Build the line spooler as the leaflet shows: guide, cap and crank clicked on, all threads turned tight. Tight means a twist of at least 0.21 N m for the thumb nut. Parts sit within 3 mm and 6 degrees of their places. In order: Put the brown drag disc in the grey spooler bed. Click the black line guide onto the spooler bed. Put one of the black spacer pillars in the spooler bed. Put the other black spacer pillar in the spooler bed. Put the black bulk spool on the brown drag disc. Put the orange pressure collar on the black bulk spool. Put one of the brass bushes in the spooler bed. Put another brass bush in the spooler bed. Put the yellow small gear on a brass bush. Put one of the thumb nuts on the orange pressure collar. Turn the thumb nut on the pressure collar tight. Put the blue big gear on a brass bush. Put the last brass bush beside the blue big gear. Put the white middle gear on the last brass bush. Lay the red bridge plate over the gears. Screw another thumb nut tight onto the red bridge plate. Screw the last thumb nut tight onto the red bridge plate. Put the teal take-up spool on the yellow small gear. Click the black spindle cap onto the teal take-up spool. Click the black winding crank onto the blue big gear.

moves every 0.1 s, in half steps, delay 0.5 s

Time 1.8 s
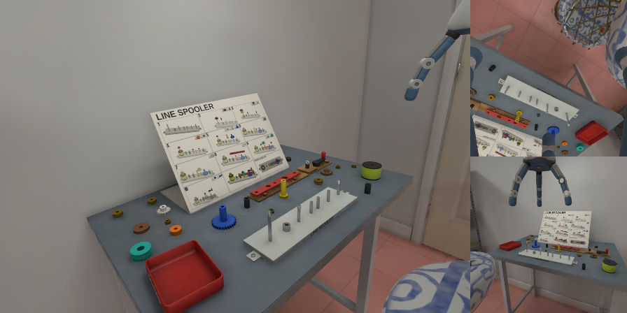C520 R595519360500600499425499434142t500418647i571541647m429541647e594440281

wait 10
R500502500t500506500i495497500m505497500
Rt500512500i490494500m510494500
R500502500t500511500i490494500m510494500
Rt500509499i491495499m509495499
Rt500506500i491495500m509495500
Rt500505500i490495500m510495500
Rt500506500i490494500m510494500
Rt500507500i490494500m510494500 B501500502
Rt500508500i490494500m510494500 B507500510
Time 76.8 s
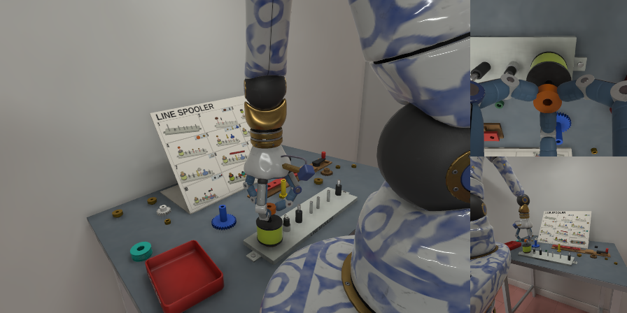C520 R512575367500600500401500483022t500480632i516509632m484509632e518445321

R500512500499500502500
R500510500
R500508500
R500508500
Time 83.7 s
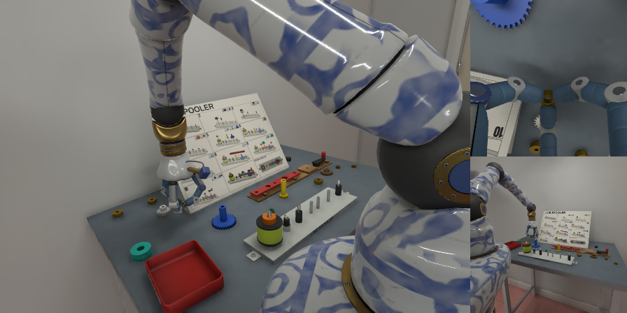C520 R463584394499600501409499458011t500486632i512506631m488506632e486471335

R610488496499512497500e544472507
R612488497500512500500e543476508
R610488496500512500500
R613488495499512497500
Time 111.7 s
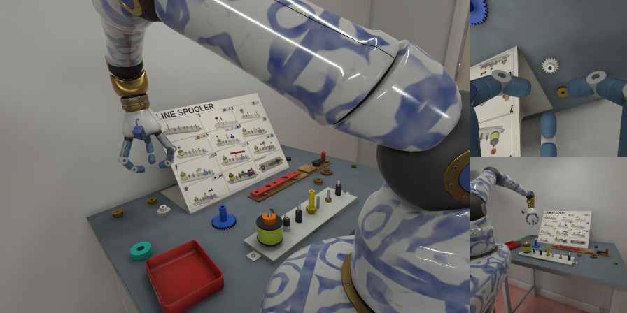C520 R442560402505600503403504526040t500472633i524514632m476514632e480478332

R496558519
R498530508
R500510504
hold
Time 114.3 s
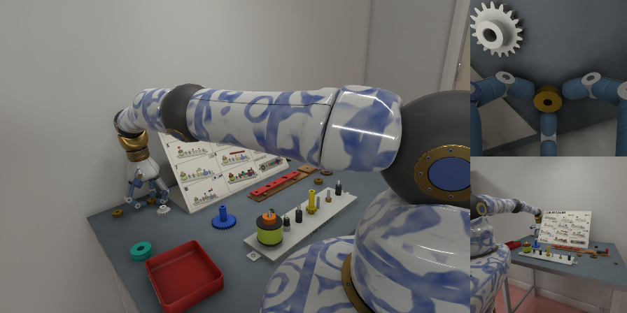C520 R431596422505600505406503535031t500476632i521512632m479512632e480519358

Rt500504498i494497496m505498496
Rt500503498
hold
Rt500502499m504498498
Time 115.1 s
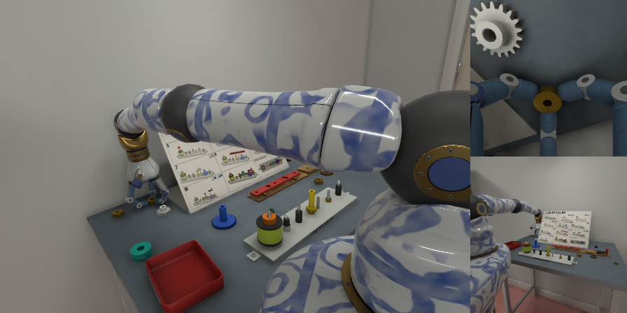C520 R431596422505600505406503535023t500479632i517510632m484509632e480519358

R513430464500496500500e473414439
R522422446498490499500
R530420430501488498500t500503498m505498497
R539424423499486497500t500504498i494497497m506497497
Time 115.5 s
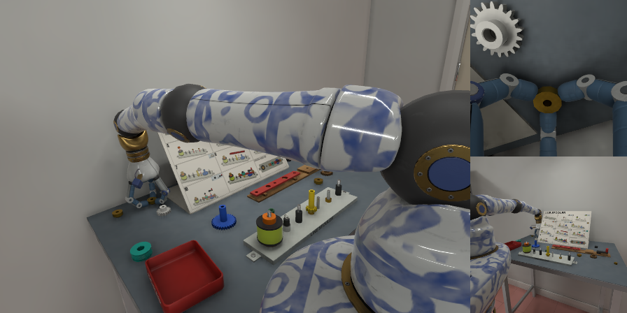C520 R431596422505600505406503535023t500479632i517510632m483509632e480519358

R550434420499484497500
R562444423499484497500
R575454428499484497500e536410428
R586462434499484497500i494496496e544418438
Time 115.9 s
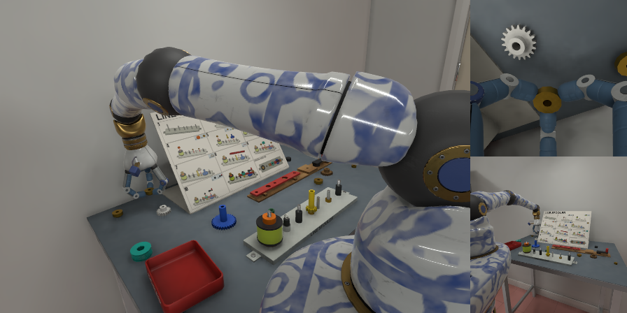C520 R433584416504600505405502532023t500479632i517510632m483509632e475502347

R595474441498484496500e552426449
R601482447498484496500e557432461
R603490455499484497500e561438470
R604496458499484497500e563444478
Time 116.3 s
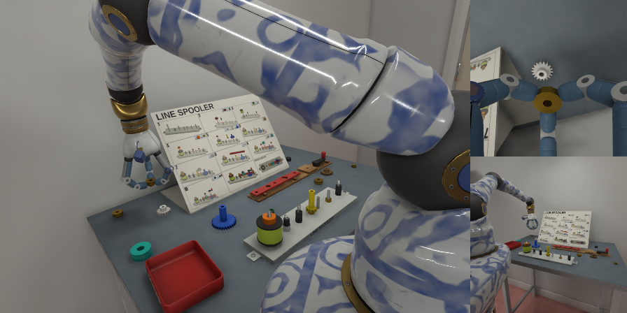C520 R443570400503600506402501521023t500479631i516510632m484509632e478479329

R608500460499486497500e567448483
R609500458499484497500e572452486
R608498460499484497500
R607500462499484497500
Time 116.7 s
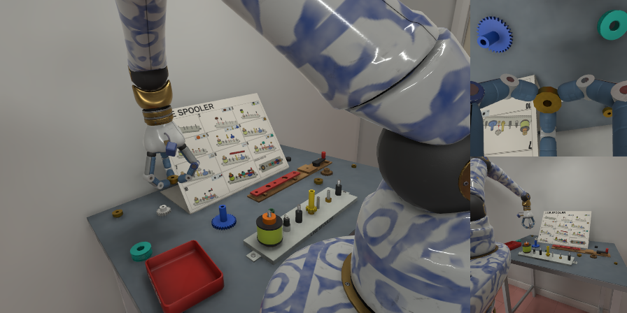C520 R462564387502600506400502510023t500479632i516509632m484509632e490462317

R606504463499486497500
R599510467499486497500
R576520472499488497500
R549528482499492497500
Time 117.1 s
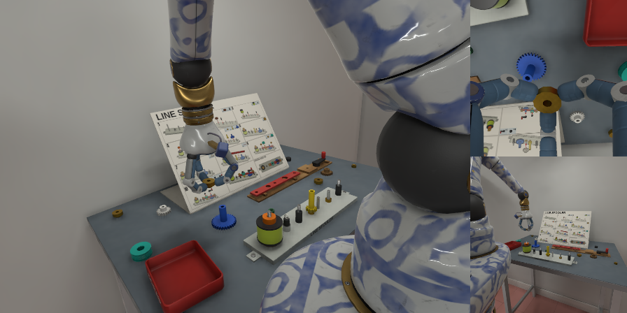C520 R484564377502600507400502498023t500479632i516509632m484509632e505450313

R523520492
hold
Ri495498498m505498498
Rt500502499i496499498m504499498
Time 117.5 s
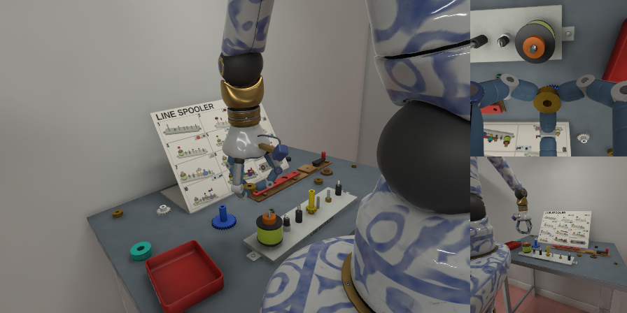C520 R505564369501600506401502487023t500479632i516509632m484509632e523442313

hold
Ri496498498
R499502502500498500500
R501508503
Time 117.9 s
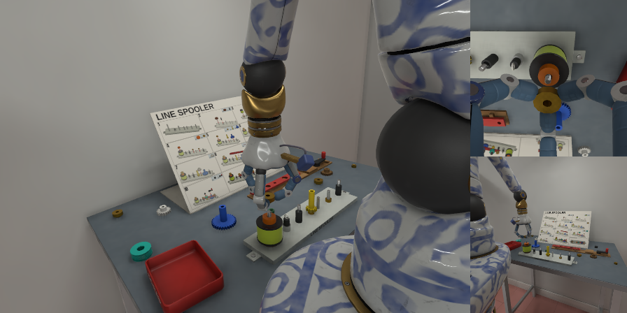C520 R512568366501600506401502483023t500479632i516509632m484509632e525441314

R502510501
R502510501499500502500
R502512501
R502512501497500501500
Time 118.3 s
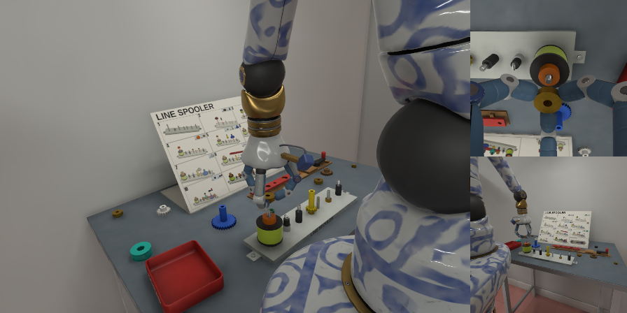C520 R512568367502600506401503483023t500479632i516510632m483509632e525442314

R500510500
R500510500
R500510500
R500506500
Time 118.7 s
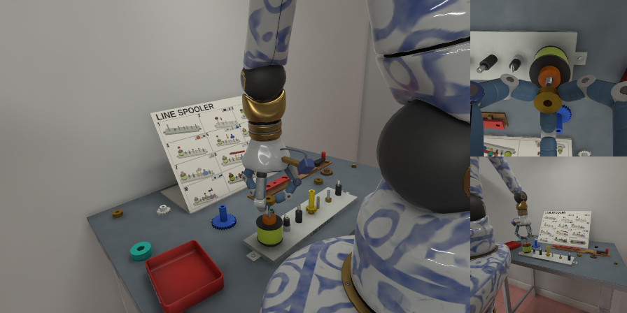C520 R512571367501600506402502483023t500479632i517510632m483509632e523442316

R500502500
R500502500
R500504500
R500504500
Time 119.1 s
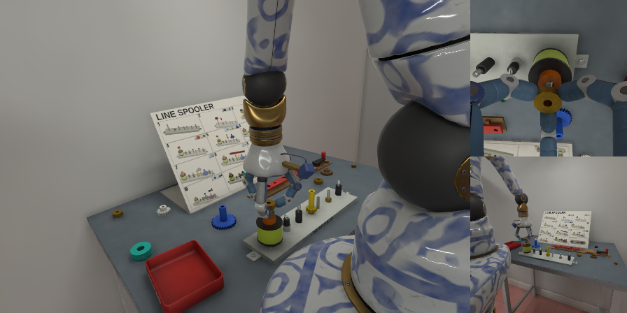C520 R512573367501600505402502483023t500479632i517510632m483509632e520443318

R500506500
R500506500
R500506500
R500506500
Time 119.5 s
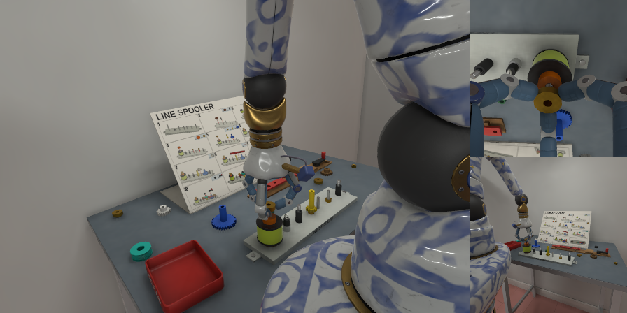C520 R512574367501600505402502483023t500479632i517510632m483509632e519444319

hold
Ri495497497
Rt500503499i494497497m505498498
R499500502t500504498i493497496m505497497
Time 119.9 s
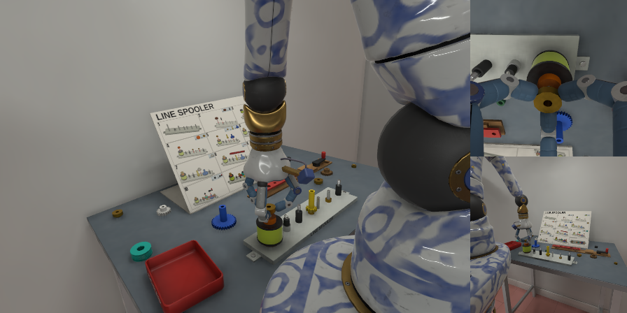C520 R512575367501600505402502483023t500479631i517510632m484509632e518444320

Rm506497497
Rt500502499i496498498m503499499
R499498502t500499500i500500501m500501500
R499498502497500501500i501500500m499501500
R500500500492500502500t500498500i501501500m498501500
R502502501492500502500t500503500i496498498m503498499
Rt500505499i493496496m506496497
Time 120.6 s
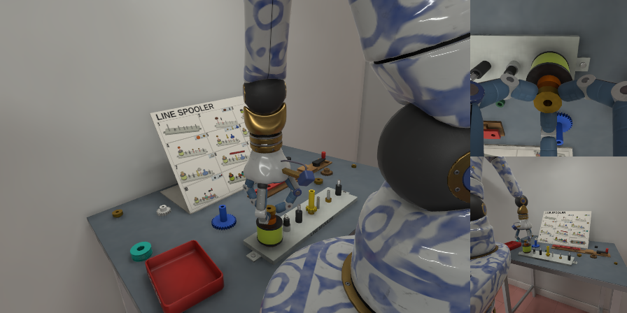C520 R512576367501600505402502483023t500479631i517510632m484509632e518445320

R500502500499524502500t500506498i492496496m507496497e486504497
R500502500499568502500i492496496
R500500500497598501500m506496497
R498500499497608501500i492496496
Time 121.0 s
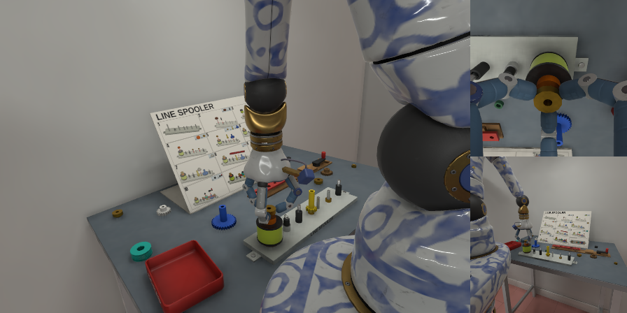C520 R512576367500600501402500483026t500478632i518510633m483510632e518445321

R498500499498610499500t500505498m507496496e459516479
R498500499500610500500
R498502499500610500500i494497496m506497496e455522477
R499502497499610502500t500504498i495497497m506497497
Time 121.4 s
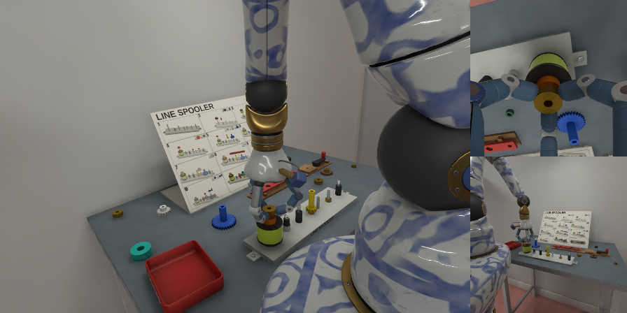C520 R512576367499600500401499514022t500480632i517509632m485509632e515446321

R498502499497608501500m505498497e448530478
R498502499497608501500i496498498m505498498
R497502498498608499500t500503499
R498502499500610500500
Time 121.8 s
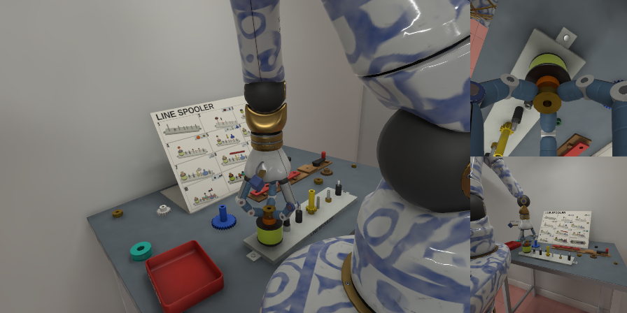C520 R512576367500600500441499581022t500479632i516509632m484509632e508449317

R498502499500608500500i496497498e454540476
R497502498498610499500
R497502498498608499500
R498502499500608500500
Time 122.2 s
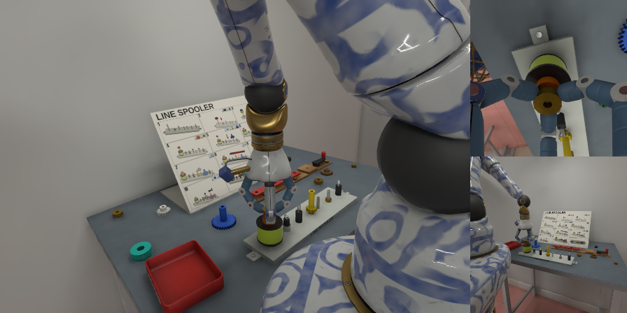C520 R513576367500600500517500599023t500480632i516510632m483510632e498455313

R498502499500610500500t500501499i496497498e461542487
R498502499497610501500m504496498
R498502499497610501500i496497498e466544490
R498502499498608499500
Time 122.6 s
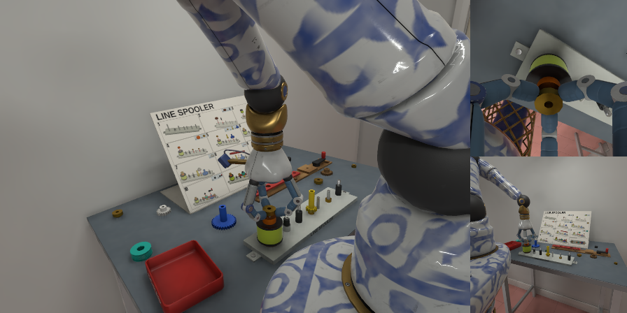C520 R513576367500600500582500557023t500481632i516510633m483511632e488462308

R498502499498586499500t500501500i498499499m502498499
R498502499500546500500t500501500i499500500m500501500
R498502499500488500500t500499500i500501500m499501500
R498502499500432500500t500498500i501501500m498501500e512480507
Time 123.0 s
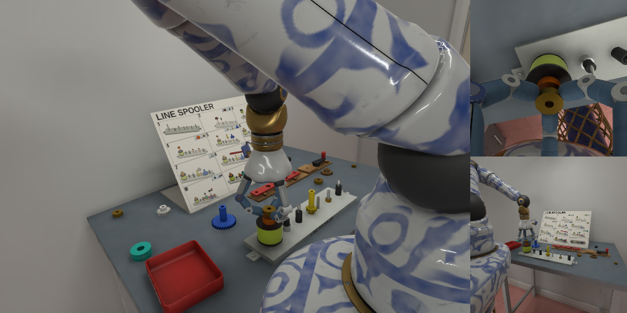C520 R513576367499600500598501480023t500480632i517510633m484511632e481470305

R500502500500396500500t500497500i502501500m497501500
R500500500500386500500t500498500m498501500
R500500500500384500500e533460511
R502500501502386501500
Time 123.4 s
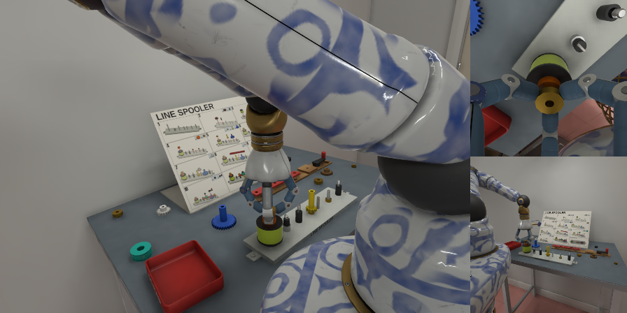C520 R512576367500600501578501437024t500480632i518511633m484512632e477477303

R502500501502386501500m499500500
R502498501503386499500e538460514
R500498500503386499500
R498500499500386500500
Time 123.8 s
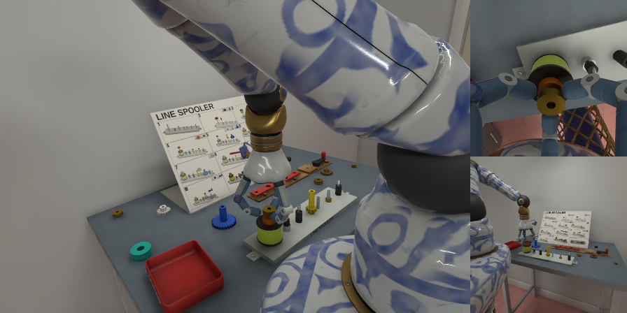C520 R512576367500600500600500504029t500478632i520512633m481513632e481470305

R500500500500386500500m500499500e546466521
R499498502501386498500
R500498500503386499500i500499499
R502498501502388501500e548470525
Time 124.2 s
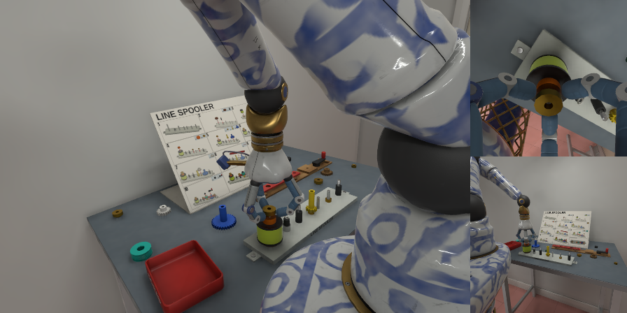C520 R512576367500600501564500577030t500477632i520512633m480513632e489462308

R502500501500386500500
R500500500501388498500
R499500502501388498500
R500498500500388500500
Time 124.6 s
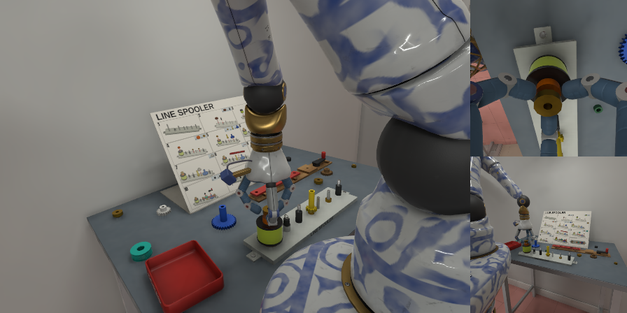C520 R512576367500600500486500599030t500477632i520512633m480512633e499454313

R500498500500386500500e532488516
R500500500503388499500
R500500500503410499500
R500500500500454500500
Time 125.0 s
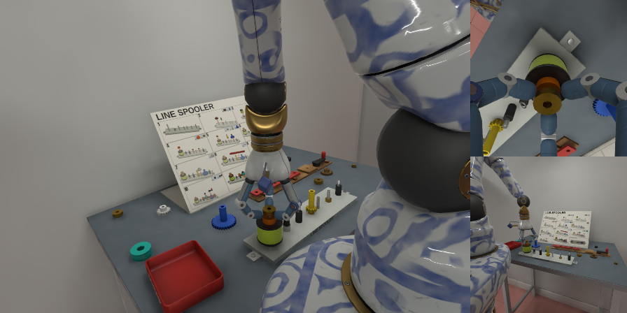C520 R512576367500600500423500564030t500477632i520511632m480512632e509448318

hold
hold
hold
R502498501500456500500
